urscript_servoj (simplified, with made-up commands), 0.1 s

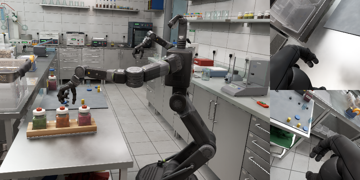R joints 81 80 -51 119 -92 83 -155, 399 -337 303, 0 0 -100, 97 25 0, 30, tips 15 25 125, 24 69 126, 6 69 125, -10 40 66, -21 39 60. L joints 72 64 -68 67 76 -54 7, 579 511 120, 0 1 -100, -100 -6 0, 54, tips 15 -13 125, 24 -81 125, 6 -81 125, -10 -41 66, -22 -40 59. Torso joints 339. Base. Camera -187 1714 585, 27 -93 -26, -95 -29 5
right: servoj([1.4152, 1.3963, -0.8873, 2.0825, -1.6142, 1.4478, -2.7084])
right: rq_move(176)
right: set_thumb([0.015, 0.025, 0.125])
right: set_index([0.024, 0.069, 0.126])
right: set_middle([0.006, 0.069, 0.125])
right: set_ring([-0.010, 0.040, 0.066])
right: set_little([-0.021, 0.039, 0.060])
left: servoj([1.2548, 1.1087, -1.1911, 1.1729, 1.3241, -0.9493, 0.1185])
left: rq_move(112)
left: set_thumb([0.015, -0.013, 0.125])
left: set_index([0.024, -0.081, 0.125])
left: set_middle([0.006, -0.081, 0.125])
left: set_ring([-0.010, -0.041, 0.066])
left: set_little([-0.022, -0.040, 0.059])
set_torso([0.339])
set_base([0.000, 0.000, 0.0000])

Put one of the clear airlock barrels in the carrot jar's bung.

right: rq_move(175)
right: set_thumb([0.015, 0.024, 0.125])
right: set_middle([0.006, 0.070, 0.125])
right: set_ring([-0.010, 0.041, 0.065])
left: servoj([1.2500, 1.0877, -1.1938, 1.1520, 1.3123, -0.9429, 0.1389])
left: rq_move(111)
left: set_thumb([0.015, -0.012, 0.125])
left: set_index([0.024, -0.082, 0.125])
left: set_ring([-0.010, -0.041, 0.067])
left: set_little([-0.021, -0.040, 0.059])
set_base([0.000, 0.000, 0.0002])
